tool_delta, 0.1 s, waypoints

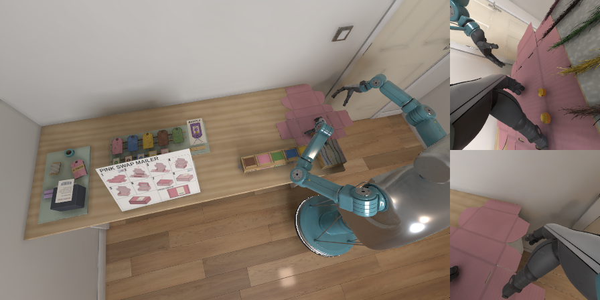R 764 1077 850, -47 76 -45, -20 41 89, 96, tips 15 -12 123, 21 106 124, 4 106 125. L 580 1137 683, -29 90 32, -69 3 -72, 96, tips 15 13 123, 21 -107 123, 4 -106 125. Base. Camera 1151, 2 91 41, 100 -2 0

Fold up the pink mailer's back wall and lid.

R499502502500500500500i500500500 L506500508498501500495t506491503i504509503 B500500500
